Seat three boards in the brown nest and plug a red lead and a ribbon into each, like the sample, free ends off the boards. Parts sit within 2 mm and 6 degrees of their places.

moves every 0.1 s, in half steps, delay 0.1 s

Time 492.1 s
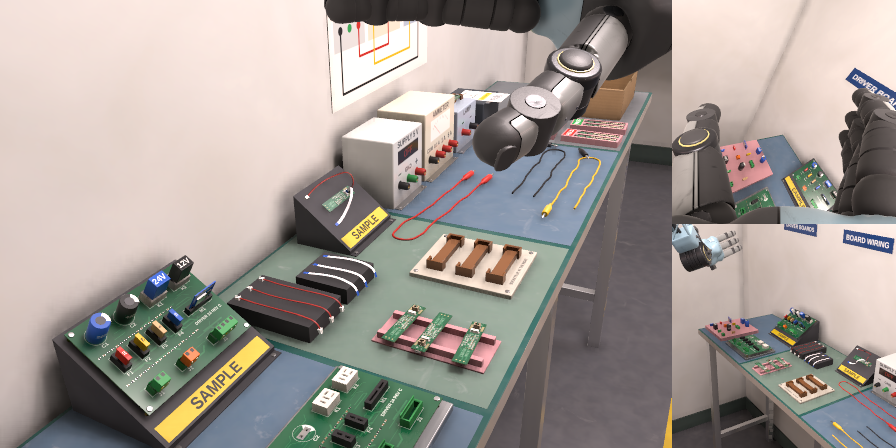C526 R509520346409509460460459582152t500408676i530590678m500590678r470590678e635419355

hold
Ri500503499r500503499
Ri500513494r500513494
Ri500520490r500520490
Ri500528483r500528483
Ri500522485r500522485
Ri500512491r500512491
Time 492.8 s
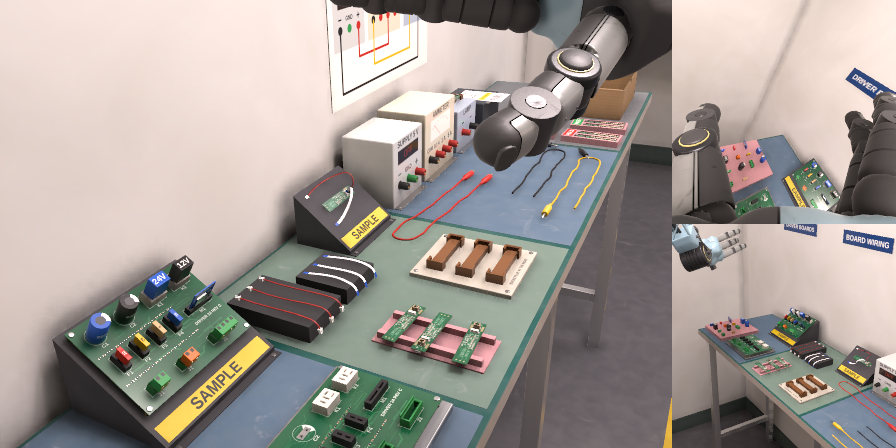C526 R509520346409509460460459582152t500407676i530615665m500590678r470615665e635419355

Ri500506495r500506495
Ri500503497r500503497
hold
R494510504512496502500t500504500i500502498m500497500r500502498
R484526512530488505500t500507500m500493500
R475538517539482509500t500510500m500490500
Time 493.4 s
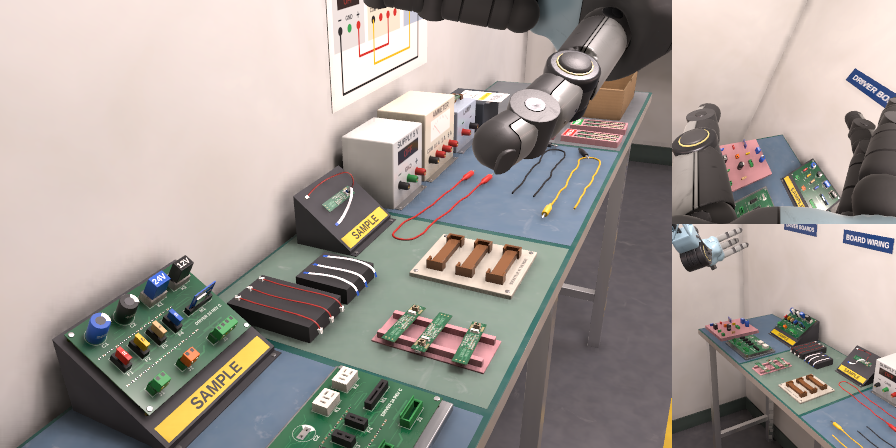C526 R509521347409510459459456580152t500408676i530621660m500589678r470621660e634419356

R475542519541482509500t500510500m500490500
R479544518542482507500t500510499m500490499
R483546520542480507500t500508499m500490499
R484548522540480507500t500507500m500489500
R486550525540480507500t500506500m500489500
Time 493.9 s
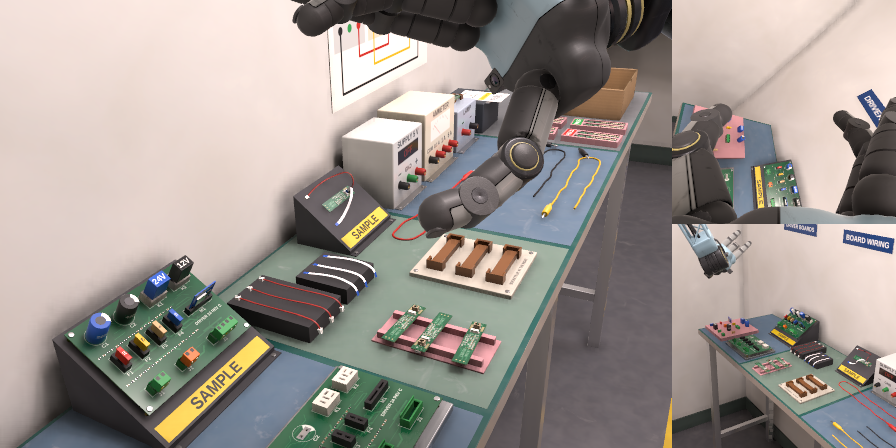C526 R503533351416521450452427549126t500423676i530622660m500573678r470622660e624424363

R488550523540478507500t500507500m500489500
R490552524540478507500t500507500m500489500
R491554527540478507500t500508500m500489500
R493554527540476507500t500508499m500489500
R495554530538476506500t500509499m500488497
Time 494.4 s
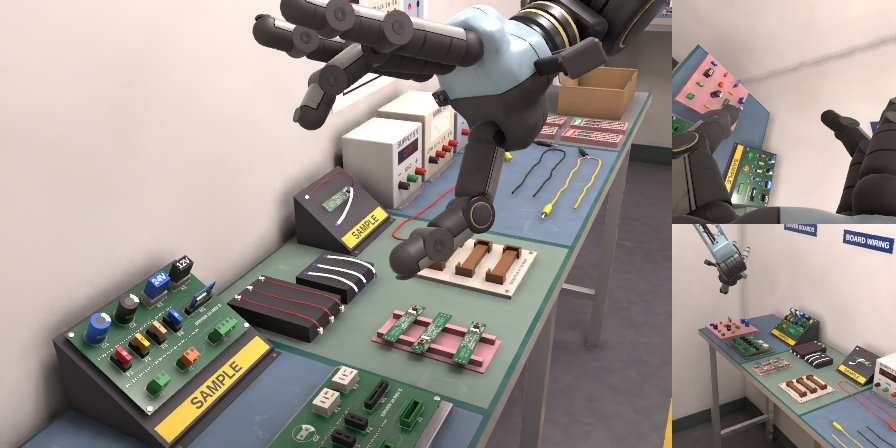C526 R500547358425536444452413508101t500432676i530622660m500556678r470622660e615430369

R496554530538476506500t500509500m500488492
R500554532538474506500t500509500m500488487
R502554534538474506500t500510500m500490485
R501554536536474505500t500509500m500490490
R503552537537472504500t500510496m500491495
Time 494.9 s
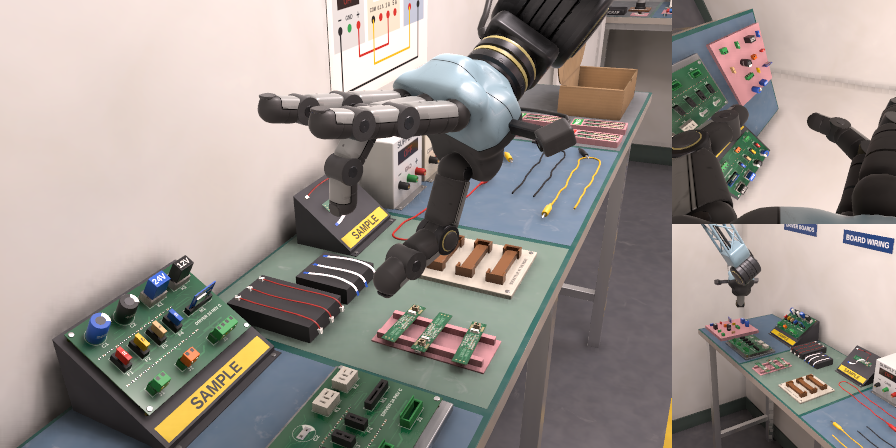C526 R500563367437553443461415465069t500444676i530622660m500537665r470622660e607436373

R505552537535470503500t500510491m500490499
R506550540535470503500t500511486m500489499
R507550544535470503500t500511486m500495500
R507546542535468503500t500510490m500495500
R507544542534468500500t500508495m500497500
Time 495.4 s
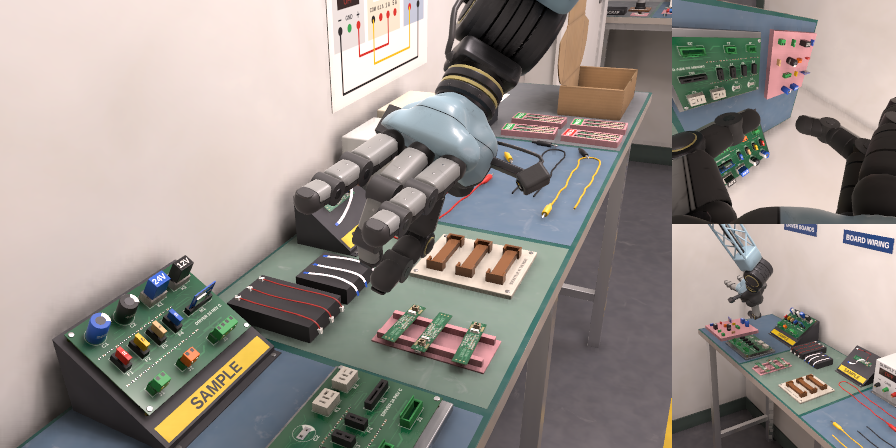C526 R501578378450569447480432430038t500461663i530622660m500523660r470622660e600442375

R507542544532468500500t500507499
R510536547532468500500t500506500
R510526547532466500500t500506500
R509518549532464498500t500506500
R509516549530464497500t500505500
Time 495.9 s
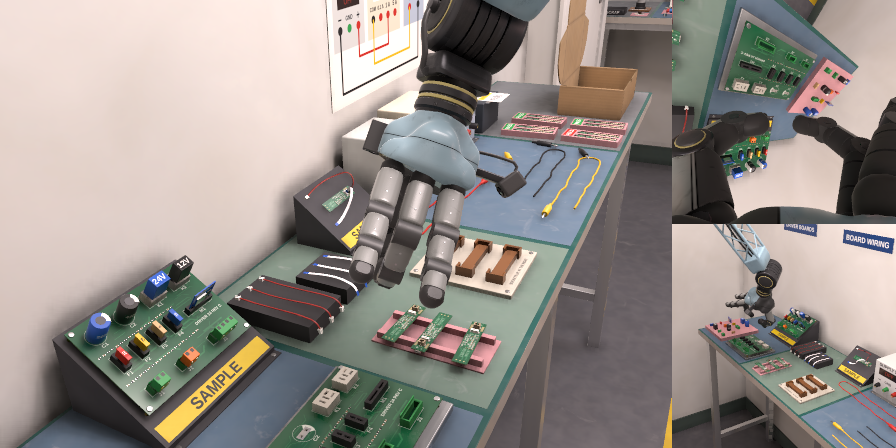C526 R504588391465583457507456410025t500472658i530622660m500520660r470622660e593446375

R509514551528466497500t500505500
R510512554528464497500t500501499i500502498m500496499r500502498
R508512553529464495500t500504498i500499501m500491496r500499501
R506514552529464495500t500499500i500503497m500499500r500503497
R506516552528462492500t500501500i500504496m500503501r500504496e466520470
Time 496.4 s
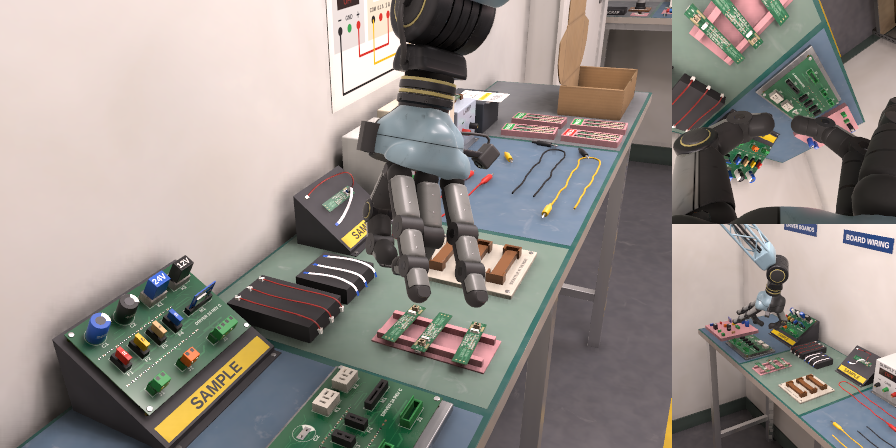C526 R507593405480594471538480409016t500477657i530621660m500516659r470621660e588450372

R506516552526462492500t500500501e454528454
R504518552526462492500i500505496r500505496e450534446
R502520551526462490500e450538446
R501522549525466489500i500503497r500503497e451540450
R499524542520472492500e457540459
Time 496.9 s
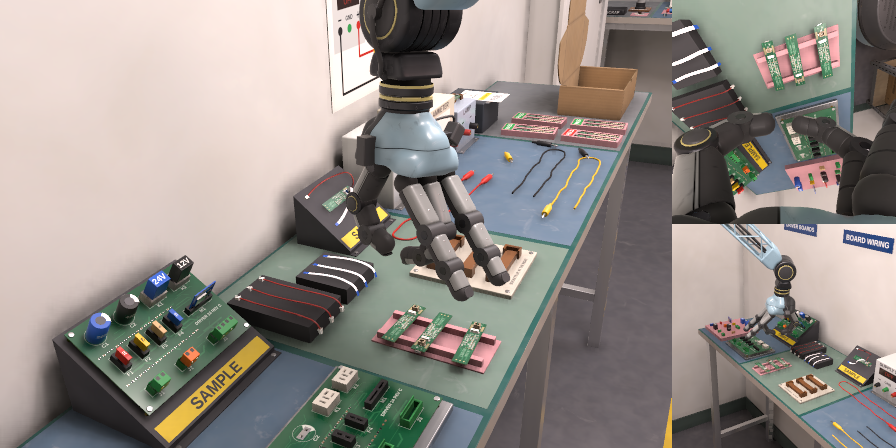C526 R509598420495599490568496427018t500478658i530624657m500519660r470624657e577458363

R500518527515480494500e470528469
Re487512483
hold
hold
R500506500
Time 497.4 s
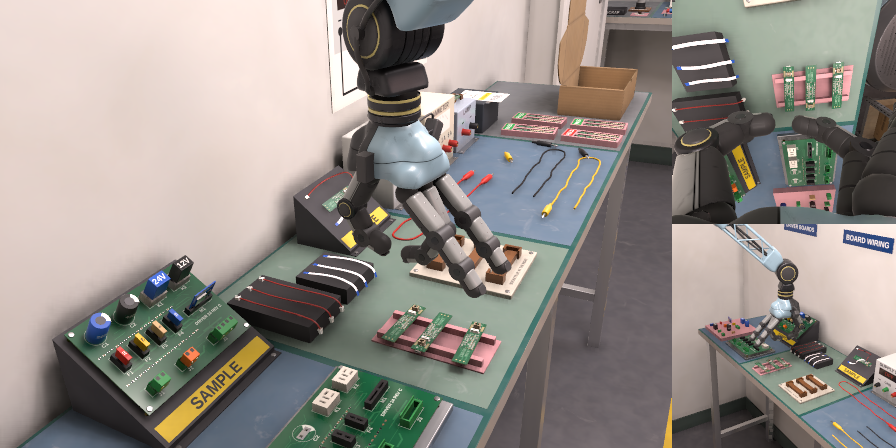C526 R509601427500600500578500438018t500478658i530625657m500519660r470625657e570464357

R503526497500498500500e483520486
R504550493500494500500e473534485
R502576488500492500500
R506588489500490500500
R504578493500492500500
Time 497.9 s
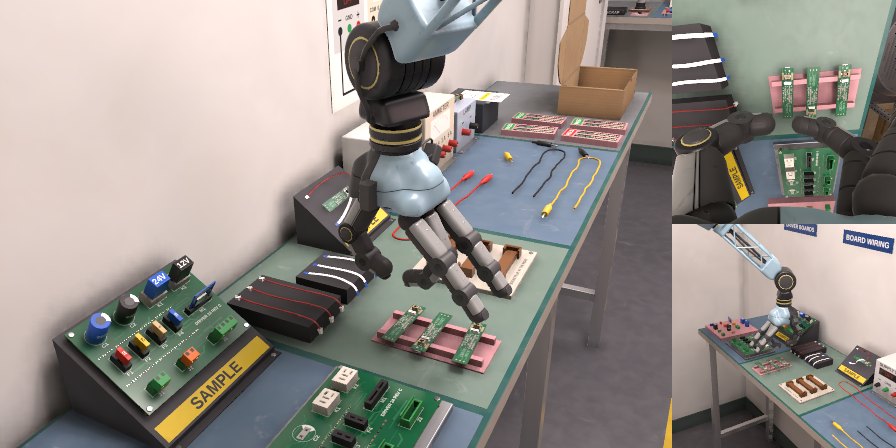C526 R510611425500600500580500441018t500478658i530625657m500519660r470625657e566470355

R501556492500494500500
R502534494
R503522499
hold
hold
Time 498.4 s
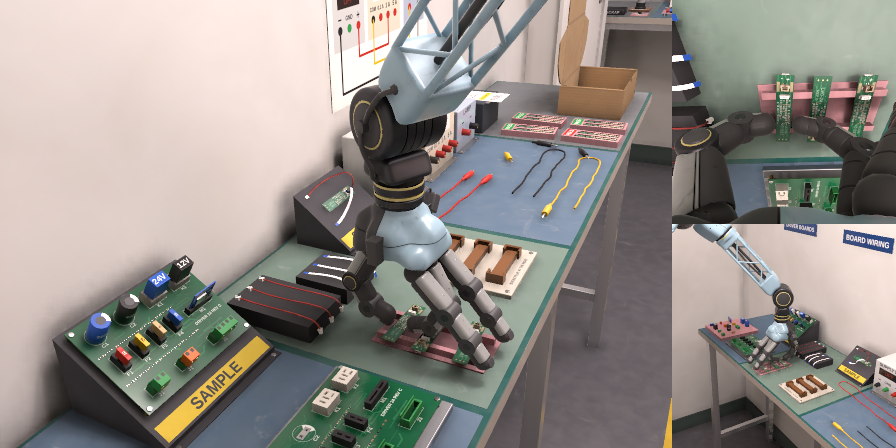C526 R511626424501600500583499445018t500478658i530625657m500519660r470625657e562477358

Rt500502500m500499501
R500500500t500505500m500496501
Rt500505500
Rt500505500m500495500
Rt500499500m500499500
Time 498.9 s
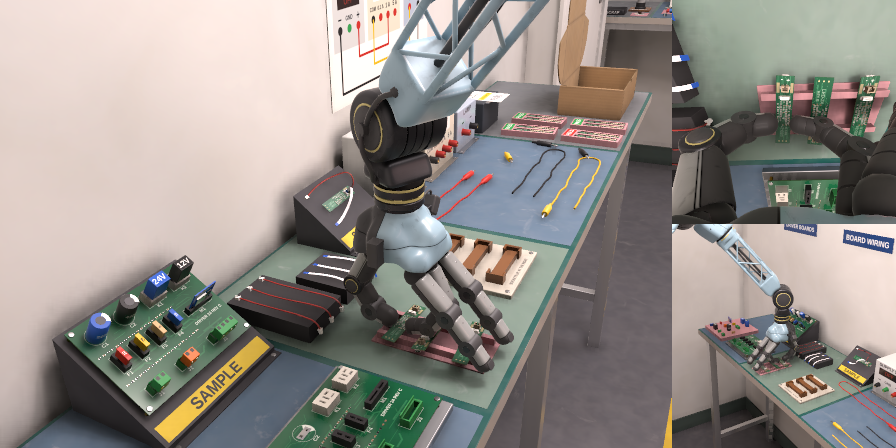C526 R511626424501600500583499444012t500481658i530625657m500516660r470625657e562478358

R500502500t500500499i500496503m500497498r500496503
Ri500493506r500493506
Ri500493506r500493506
Ri500494505m500499499r500494505
Ri500495504m500499500r500495504
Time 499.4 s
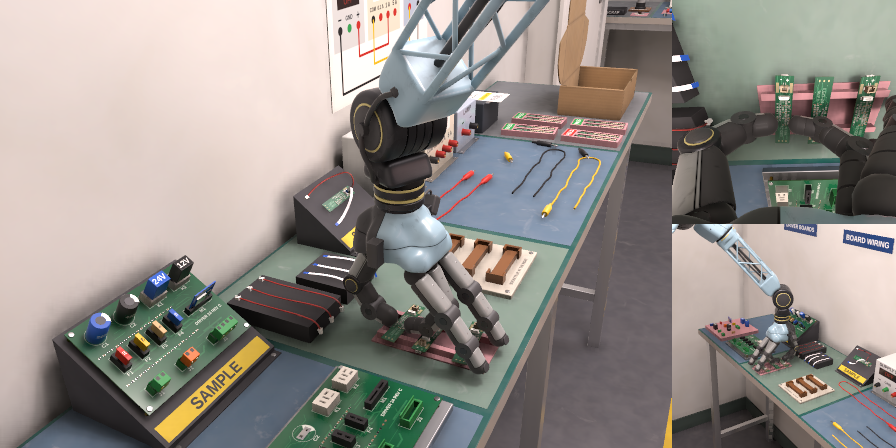C526 R511626424501600500583499444011t500481658i530619662m500515659r470618662e562478358

hold
R500498500
R500490500i500496503r500498501
R501478504t500501500i500496503m500498500
R507462517
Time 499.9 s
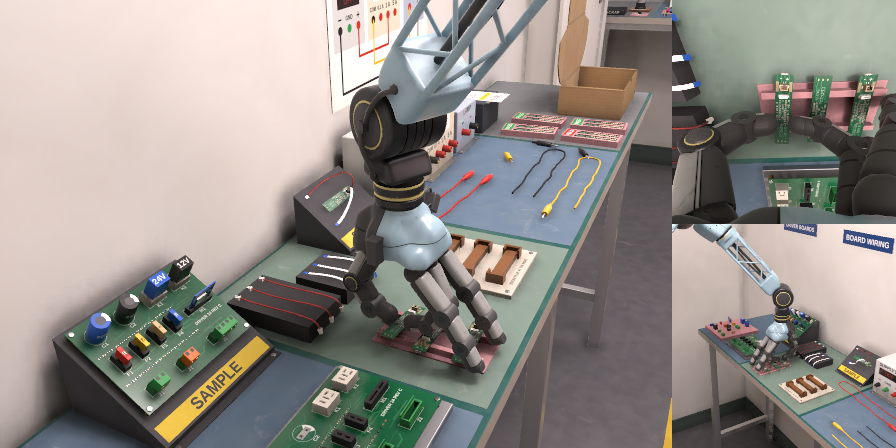C526 R511625424501600500583499444010t500481657i530615665m500515659r470613666e562477357

R514456534499498502500t500501500
R526468561t500502500m500499500e521480538
R536484583500496500500e517494556
R539496593m500498499e507512551
R542500591500496500500e499522542
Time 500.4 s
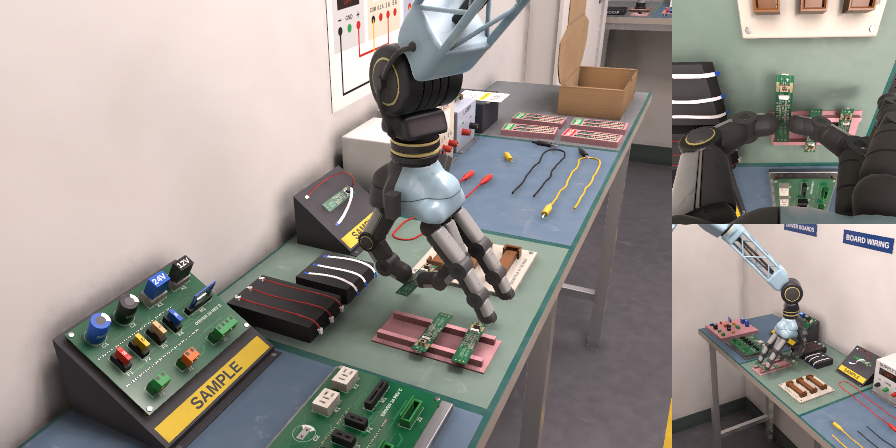C526 R517617439500600500584500446009t500482658i530613666m500514660r470613666e566473364

R540502591500494500500e505522550
R539500593e512516559
R540502591502496501500e514516559
R535504579e514516555
R526512557500498500500
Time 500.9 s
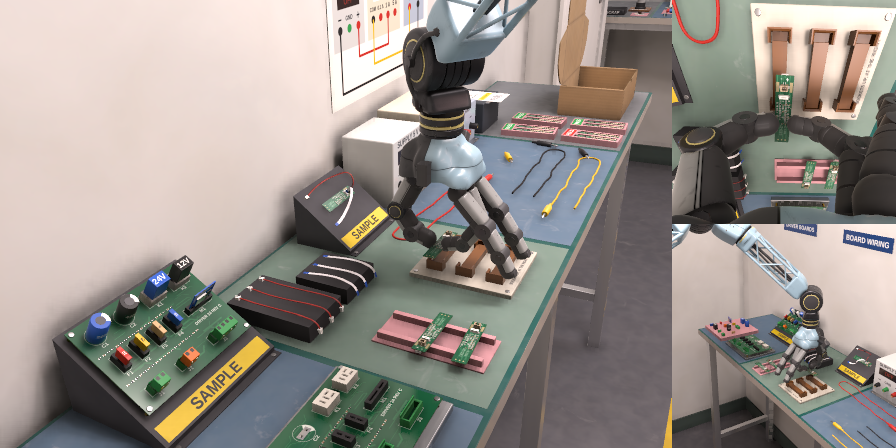C526 R528617463500600500587500450009t500482658i530613666m500514660r470613666e569478379

R516518535
R506514515
R501502503502500501500
hold
hold
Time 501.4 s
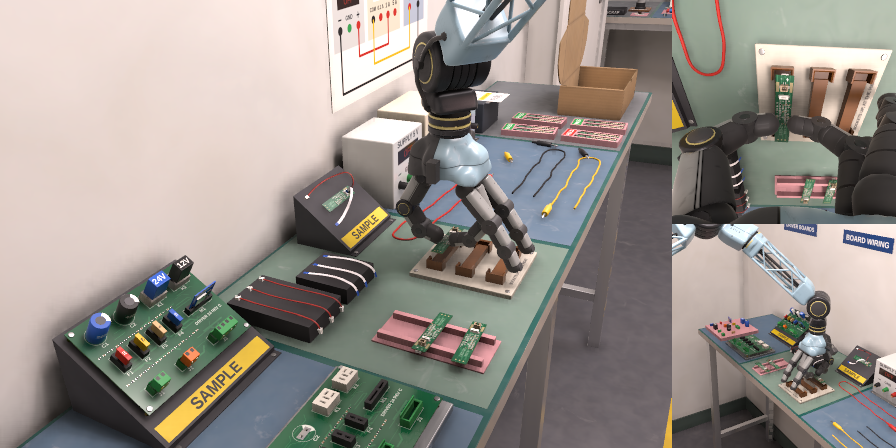C526 R531620470500600500587500451008t500482658i530613666m500514660r470613666e570482386

R497510501498500499500
R497516503496498499500
R497518503
R498514499
R501510498
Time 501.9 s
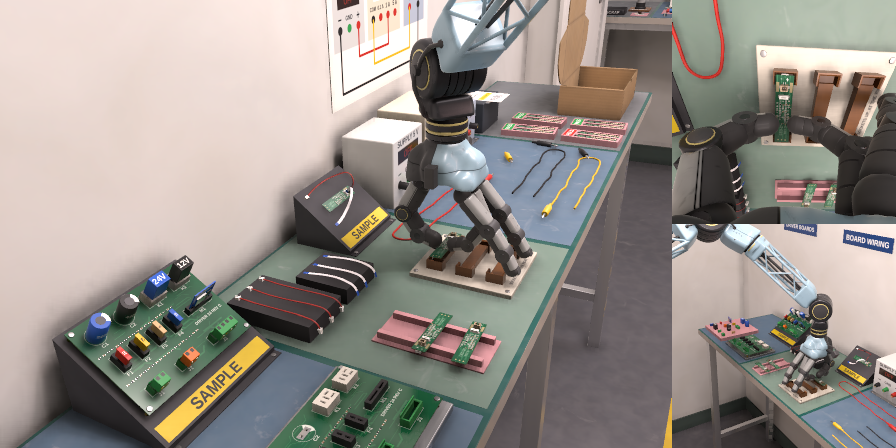C526 R531623470501600498587499451008t500482658i530613666m500514660r470613666e569484388

R501506498
R500504500
hold
Rt500501500m500499500
Rt500499500m500501500
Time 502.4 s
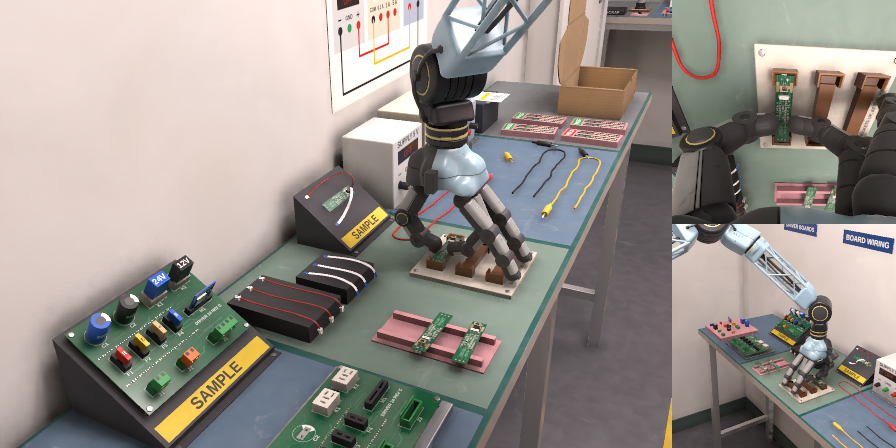C526 R531624470500600498587499451008t500482658i530613666m500514660r470614665e569485388

hold
Rt500498500m500502500
Rt500498500
Rt500496500m500504500
Rt500497500
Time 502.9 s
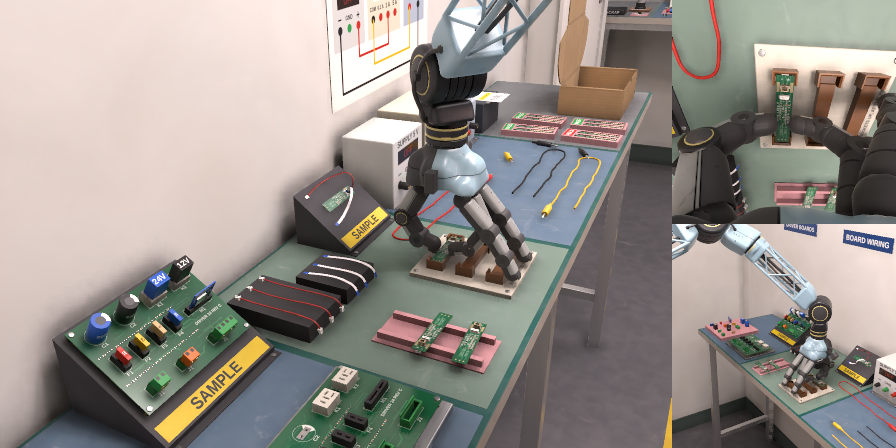C526 R531624470500600498587499451012t500480658i530613666m500516660r470614665e569485388

hold
hold
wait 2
R501478498
R501456492r500499501
R501444465i500504497r500504497
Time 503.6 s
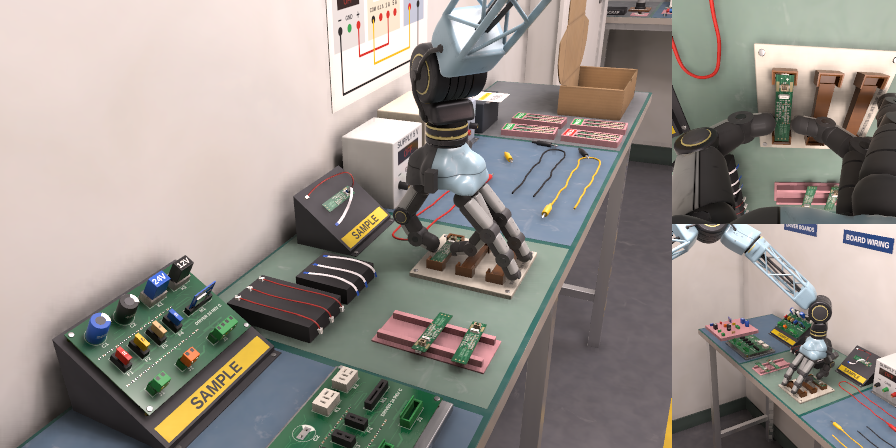C526 R531623470500600498587499451017t500478658i530613666m500519660r470614665e569484387

R500450435500498500500i500508494m500501500r500507495
R499468411i500509493r500509493
R501490399501498498500i500507494r500507494
R500500395501498498500r500505496e505458434
R501500393
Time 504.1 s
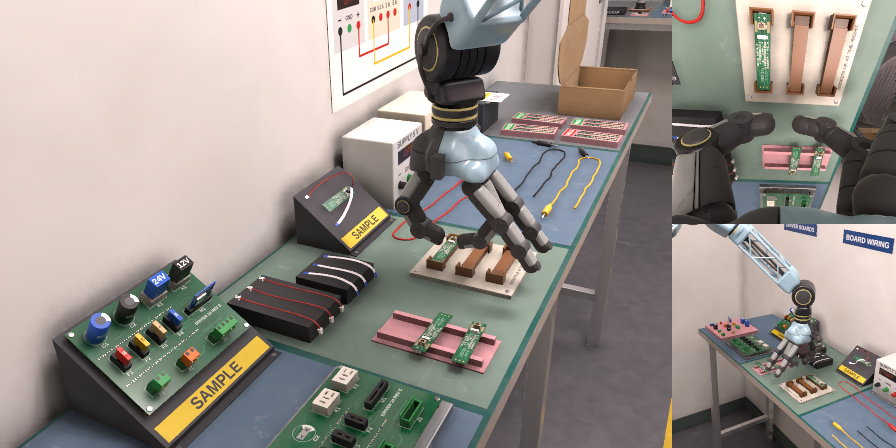C526 R531613452500600499588499452018t500478658i530622660m500519660r470622659e571470373

R503498394500498500500i500502498
R500500395
R500504397500498500500
R502510404501498498500
R501522431
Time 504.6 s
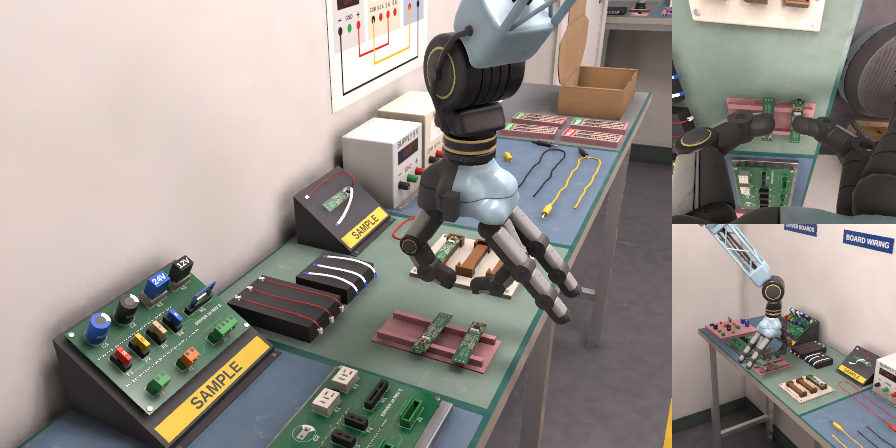C526 R530613423499600500589500454019t500478658i530625657m500519660r470625657e573460355

R500532462
R500524487
R501508498
hold
hold
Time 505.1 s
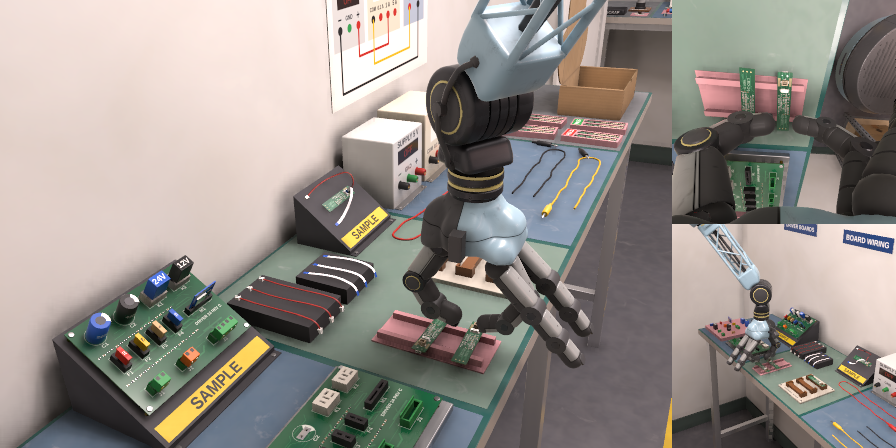C526 R530618413500600500589500454019t500478658i530625657m500520660r470625657e571461349

R499514502
R499528502
R501532503
R502526501
R503518499
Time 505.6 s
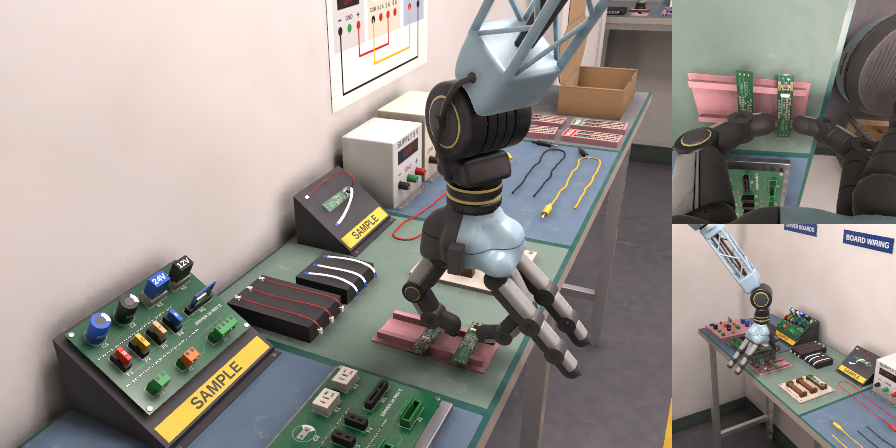C526 R530622413501600500589500454019t500478658i530625657m500520660r470625657e569464351

R500512500
R500506500
hold
Rt500502500m500498500
Rt500505500m500495500
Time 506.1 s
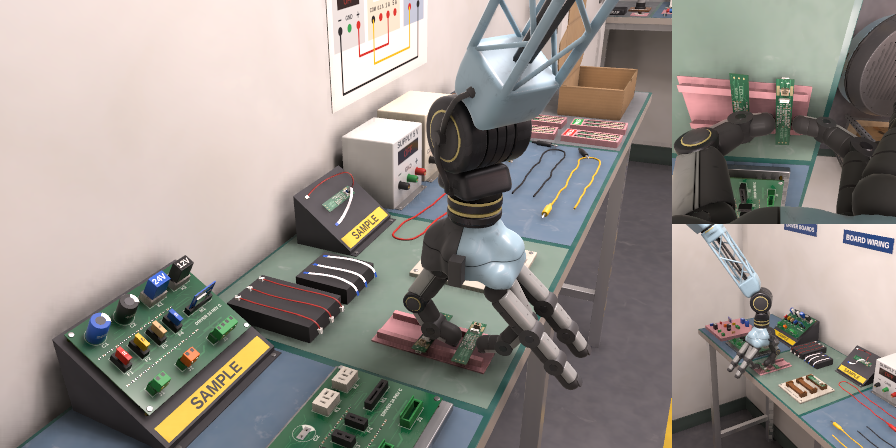C526 R530626413500600500589500454019t500478658i530625657m500519660r470625657e568466352

Rt500505500
Rt500505500m500495500
Rt500499500m500499500
Rt500500499i500497503m500498499r500498501
Ri500494505r500496503
